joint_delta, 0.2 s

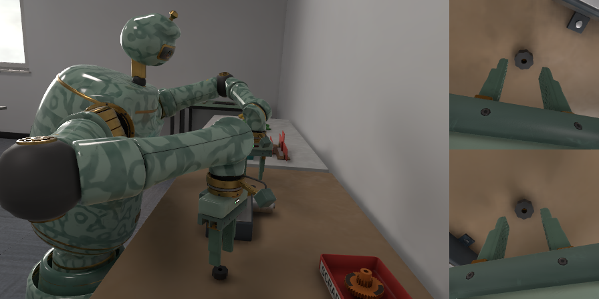R joints 134 85 -110 134 -122 111 -141, 410 -353 57, 0 0 -100, -45 -89 0, 44. L joints 132 31 -112 111 -102 88 140, 512 120 55, 0 0 -100, -100 -3 0, 44. Torso joints 129. Base. Camera 392 -892 383, 2 97 -23, 100 -1 5

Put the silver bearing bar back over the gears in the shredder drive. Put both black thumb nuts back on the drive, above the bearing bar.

L501500499499501500499500
